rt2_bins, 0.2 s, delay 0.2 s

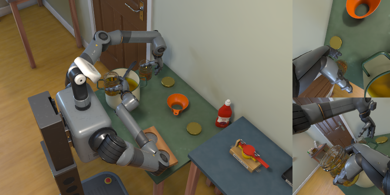R 305 284 246, -51 80 -32, 85 52 -5, 84, tips 12 -1 124, 28 99 125, 6 100 125, -17 99 121. L 595 369 156, -54 41 -73, -73 19 65, 96, tips 16 13 122, 29 -106 124, 6 -107 125, -18 -107 122. Base. Camera -177 -966 1644, 32 57 -75, 88 -48 1

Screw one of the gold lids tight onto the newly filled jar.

0 128 128 128 128 128 128 72 128 128 128 128 128 128 128 128 128 128 128 128 143 122 115 112 109 140 0 128 128 128 128 128 128 128 128 128 128 128 128 128 128 128
